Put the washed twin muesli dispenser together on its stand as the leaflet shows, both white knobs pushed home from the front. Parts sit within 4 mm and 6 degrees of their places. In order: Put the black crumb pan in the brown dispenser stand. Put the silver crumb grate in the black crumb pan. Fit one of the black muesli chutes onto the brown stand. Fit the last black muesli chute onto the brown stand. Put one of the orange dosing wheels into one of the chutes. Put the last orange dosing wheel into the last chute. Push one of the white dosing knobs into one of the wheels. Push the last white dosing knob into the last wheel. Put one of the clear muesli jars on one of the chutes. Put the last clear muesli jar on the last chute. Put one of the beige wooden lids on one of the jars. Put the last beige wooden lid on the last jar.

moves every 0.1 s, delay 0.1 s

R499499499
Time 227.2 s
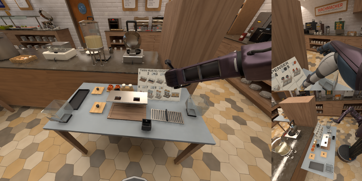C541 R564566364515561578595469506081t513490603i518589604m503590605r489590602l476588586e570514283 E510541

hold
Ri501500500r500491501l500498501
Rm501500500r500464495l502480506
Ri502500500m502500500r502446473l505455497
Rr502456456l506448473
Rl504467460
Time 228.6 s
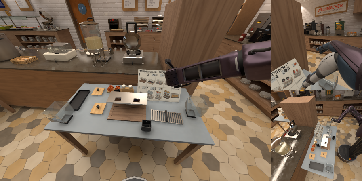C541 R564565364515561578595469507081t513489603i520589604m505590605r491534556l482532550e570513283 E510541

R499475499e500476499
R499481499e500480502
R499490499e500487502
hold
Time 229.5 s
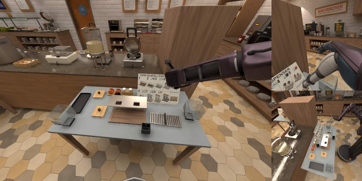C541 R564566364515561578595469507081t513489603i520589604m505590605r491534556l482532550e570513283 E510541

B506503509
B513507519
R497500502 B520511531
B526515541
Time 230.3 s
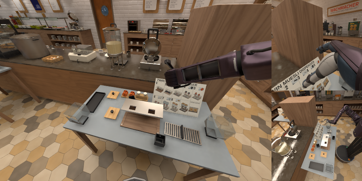C541 R564566364515561578595469506081t513489603i520589604m505590605r491534556l482532550e569513284 E510541

B549530577
B551532581
B553533585
B553534585
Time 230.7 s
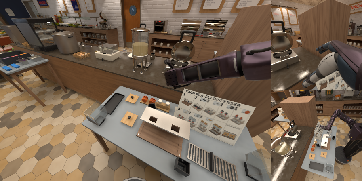C541 R564566364515561578595469507081t513489603i520589604m505590605r491534556l482532550e569513283 E510541

B553534585
B552533583
B550532581
B547529575
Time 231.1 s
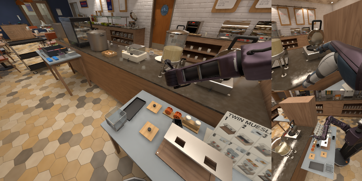C541 R564566364515561578595469507081t513489603i520589604m505590605r491534556l482532550e569513282 E510541

B544527570
B540524563
B535521555
B529518546
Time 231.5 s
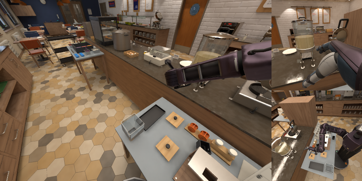C541 R564566364515561578595469507081t513489603i520589604m505590605r491534556l482532550e570513282 E510541

B524514537
B516509525
B510505515
hold
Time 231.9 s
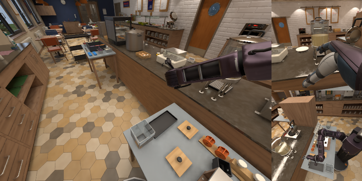C541 R564566363515561578595468506081t513489603i520589604m505590605r491534556l482532550e570513282 E510541

hold
hold
hold
hold
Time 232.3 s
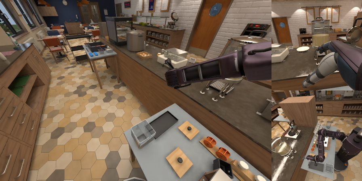C541 R564566364515561578595469506081t513489603i520589604m505590605r491534556l482532550e570513283 E510541

hold
hold
hold
R499500499
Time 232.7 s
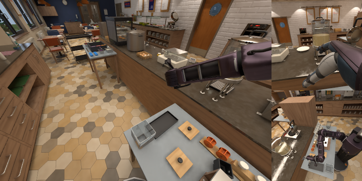C541 R564566364515561578595469507081t513489603i520589604m505590605r491534556l482532550e570513283 E510541

R499507498499501505500
R499522494497503513500e508507500
R498540488495506525500e514512500
R496558480493510537500e520519500
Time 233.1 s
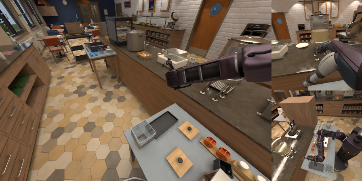C541 R564574362508565575599484504081t513489603i520589604m505590605r491534556l482532550e572516283 E510541

R490570472491517549500e527525498
R482578463489525559500e532532496
R472576455487534566500e536537492
R464569449485544571500e538541487
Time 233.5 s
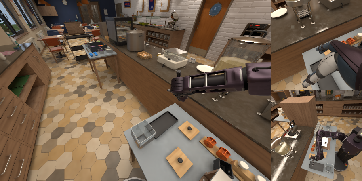C541 R557602349479569569580553472081t513489603i520589604m505590605r491534556l482532550e584528282 E510541

R459555448482554572500e539543481
R457540450477564573500e539545475
R461522459472569571500e537543469
R471507470469573567500e535542463
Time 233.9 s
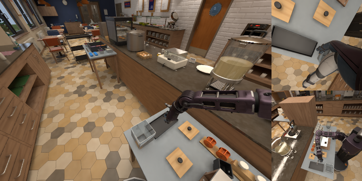C541 R541619331473563573469566431081t513489603i520589604m505590605r491534556l482532550e597543274 E510541

R484498481465575563500e531540460
R499493490463573559500e528535456
R513493497464568554500
R524495500467563547500
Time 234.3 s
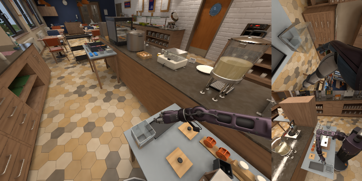C541 R540618326483579559401485492081t513489603i520589604m505590605r491534556l482532550e608556259 E510541

R531499500470556540500
R532501499475548534500
R529503498480538527500
R522503498486527519500
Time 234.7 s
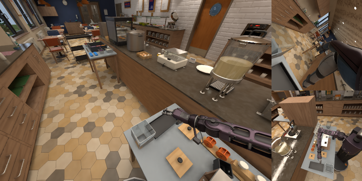C541 R552619325476588541436454562081t513489603i520589604m505590605r491534556l482532550e612561246 E510541

R513502499492516510500
R505501499497507504500
hold
hold
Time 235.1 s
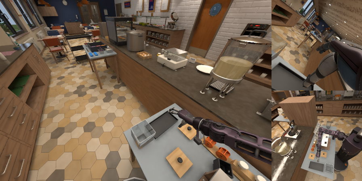C541 R555620325474588539451453573081t513489603i520589604m505590605r491534556l482532550e613562243 E510541

hold
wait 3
R498498500
hold
hold
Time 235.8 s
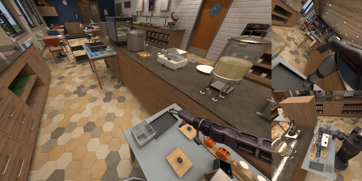C541 R555619325474588539450453573081t513489603i520589604m505590605r491534556l482532550e613562243 E510541

R498500500
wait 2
R500509502t500511501i500485501m500488500
R502519505
R504530509t500513501i500487500m500488500
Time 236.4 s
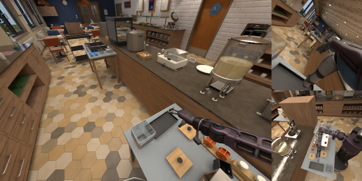C541 R555622326474588539450453573074t513495604i520580606m505583605r491534556l482532550e612565244 E510541

R505537512t500512500i500490500m500488500
R506545513t500512500i500488500m500488500
R507548514t500512500i500488500m500488500
R508549514t500511500i500488500m500488500
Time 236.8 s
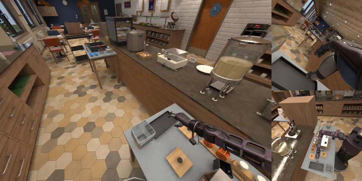C541 R558636330473588539450453573045t513510605i520565606m505568605r491534556l482532550e608581245 E510541

R508549514t500510500i500494500m500488500
R507545512t500510500i500494500m500495500
R505541511t500504500i500496500m500494500
R504534509t500504500m500497500
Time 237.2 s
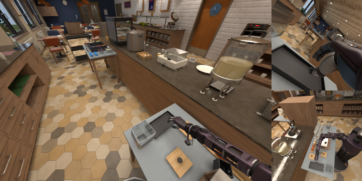C541 R561655335473588539450453573022t513522605i520556606m505557606r491534556l482532550e599597247 E510541

R502529507t500504499i500497499m500496499r500500499
R501522504t501515496i499492498m500492497r500500498l501501498
R500515502t500501500i500501500m500499500r501500500l501500500
R500508500i500502501m500502501r500500501
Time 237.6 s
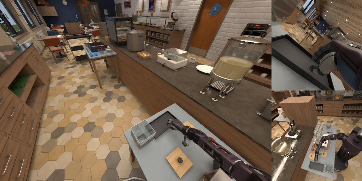C541 R562666338473588539450453573007t513530603i519550604m505550604r491534555l482533549e593604249 E510541

Rr500500501l500500501
hold
hold
R499500500
R500500500
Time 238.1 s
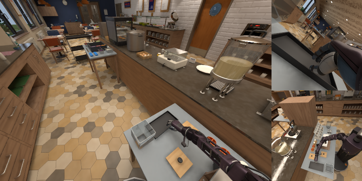C541 R562667338474588539450453573016t513525605i520554606m505554605r492534556l482533550e593604249 E510541

hold
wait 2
R496506499500501500500
R494512499500502500500
R494517499
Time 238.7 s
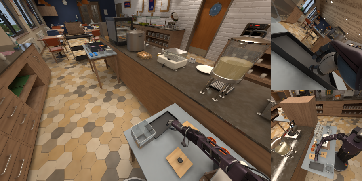C541 R562669338474588539451453573016t513525605i520554606m505554605r492534556l482533550e591606250 E510541

R497516499
R498514499
R499510500
R499505500
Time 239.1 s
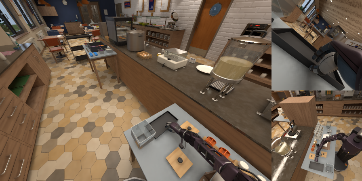C541 R561674338474588539452453574016t513525605i520554606m505554605r492534556l482533550e587610250 E510541

hold
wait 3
R500500500
R500500500501500500500
hold
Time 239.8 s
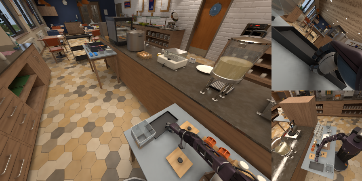C541 R561675338474588539452453574016t513526604i520554606m505554605r492534556l482533550e587610251 E510541

hold
hold
Rt500505500i500494500m500495500
hold
R499500500t500505500i500493500m500494500
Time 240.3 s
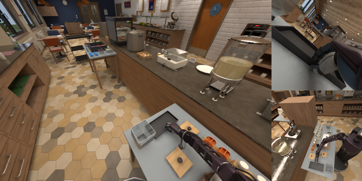C541 R561675338474588540452452574011t513527605i520551606m505552606r492534556l482533550e586610250 E510541

Rt500505500i500493500m500494500
Rt500499500i500494500m500494500
Rt500499500i500497499m500494500
Rt502518493i497489495m499493495r500500499l500500499
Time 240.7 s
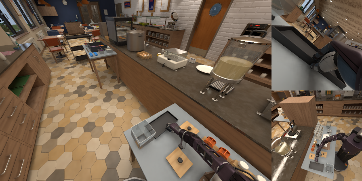C541 R561675338474588540452452574004t513529605i521546607m505545606r492534556l482533550e586610250 E510541

Rt505535482i495483492m499487491r500500497l500500498
Rt507543470i494478488m498482486l501500498
Rt507541472l501500498
R499496500i493477487m499481486r500500498l501501498
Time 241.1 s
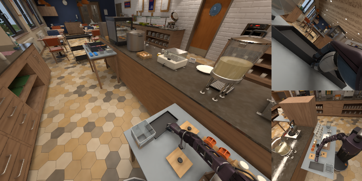C541 R561676338474588540452453574000t513534604i520544606m505545605r492534553l482533548e586610250 E510541

R499492500t507538473m498480486r500500498
R499486499r500500498l500500498
R499482499
R499479499r500500498l500500498
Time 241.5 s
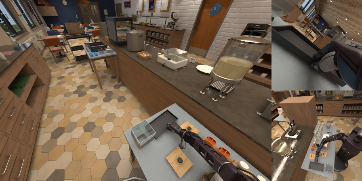C541 R561673338474588540452453574000t512534603i520544606m506545605r492533551l482534546e589608249 E510541

R499479500
R499485500
Rr500501498l500501499
R499497499
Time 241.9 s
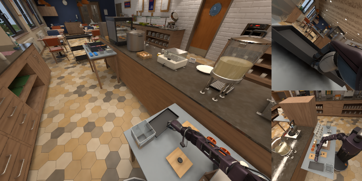C541 R561666338474588540452453574000t512534603i520544606m506545605r492533549l482534544e593604249 E510541

hold
hold
hold
Rr500501499l500501499
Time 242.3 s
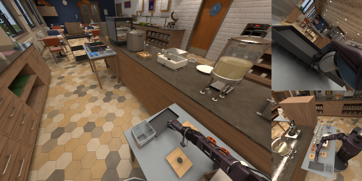C541 R561666338474588540452453574000t512534603i520544606m506545605r492534548l482535543e593604249 E510541

R500493500
R501482500500502500500
R502468499500504500500
R502455497500508500500
R501445495499511499500
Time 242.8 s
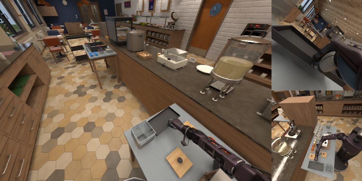C541 R562658338476588540454453576000t512534603i520544606m506545605r492535547l482536543e600596247 E510541

R499440493499515500500
R498440492498517500500e523442503
R498444491498517500500e516451501
R499451493498516500500e511462499
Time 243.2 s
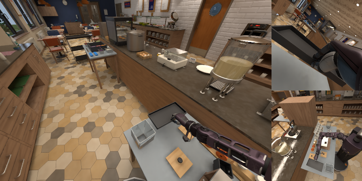C541 R562636335485589542470455584000t512534603i520544606m506545605r492535547l482536543e609575247 E510541

R499461494498514500500
R498470496499511500500
R498479497499507499500
R498486499500504500500
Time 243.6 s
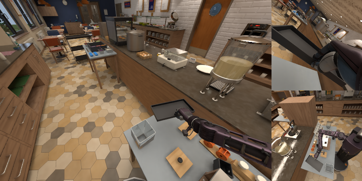C541 R563622333493591542486458589000t512534603i520544606m506545605r492535547l482536543e611568247 E510541

R498493500500502500500
R499497500
hold
hold
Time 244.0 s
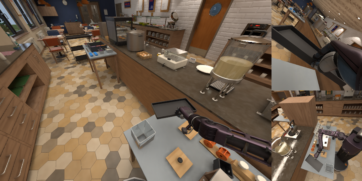C541 R563620333494591541488458590000t512534603i520544606m506545605r492535547l482536543e611567247 E510541

B497500499
B490499494
B479497487
B467496480
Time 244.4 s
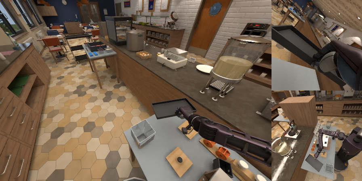C541 R563620332494591541488458590000t512534603i520544606m506545605r492535547l482536543e611567243 E510541

R499497495t508538474m498479485r499501500 B455495474
B446494469
B439494465
B435494461
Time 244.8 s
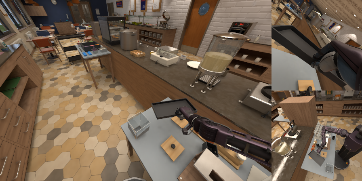C541 R563620332494591541488458590000t513534603i520544606m505545605r491536547l482536543e611567241 E510541

B432494459
B431493459
B431493460
B433494461
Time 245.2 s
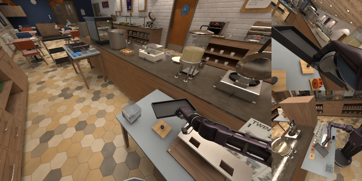C541 R563620333494591541488458590000t513534603i520544606m505545605r491536547l482536543e611567241 E510541

B440495465
B448495469
B457495475
B467496480
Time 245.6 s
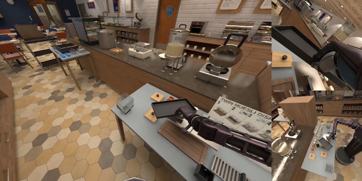C541 R563620333494591542488458590000t513534603i520544606m505545605r491536547l482536543e611567245 E510541

B478497487
Ri493476486 B490499494
hold
hold
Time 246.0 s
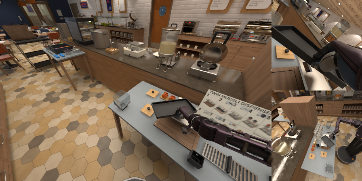C541 R562620333494591542488458590000t513534604i520544606m505545605r491536547l482536543e611567248 E510541

hold
hold
hold
R489501501
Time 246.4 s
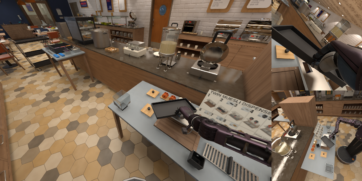C541 R563620333494591541488458590000t513534604i520544606m505545605r491536547l482536543e611567247 E510541

R477504505
R463508508
R455509509
R448511507e478520538
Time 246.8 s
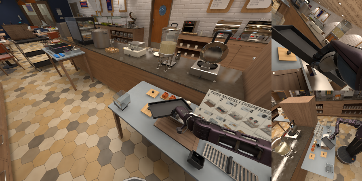C541 R553623335494591541488458590000t513534604i520544606m505544605r491536547l482536543e607572256 E510541

R444511504e474520539
R443512500
R442512497
R445514494
